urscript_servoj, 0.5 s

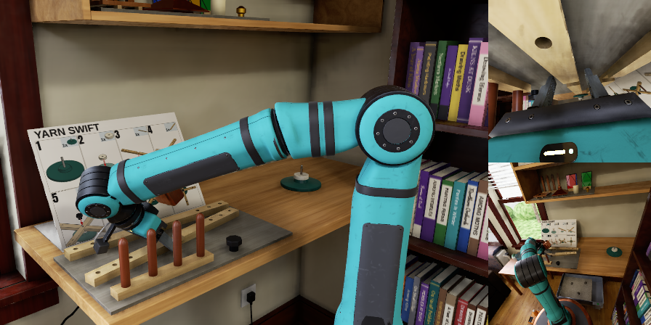R joints -38 -6 118 -36 92 125, 486 160 26, 10 -67 -74, 99 15 -1, 56. Camera -299 657 481, 69 -67 -28, -69 -72 2
servoj([-0.6548, -0.1110, 2.0577, -0.6349, 1.6057, 2.1839])
rq_move(126)

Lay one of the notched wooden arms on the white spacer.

servoj([-0.6531, -0.1108, 2.0581, -0.6355, 1.6051, 2.1823])
rq_move(215)
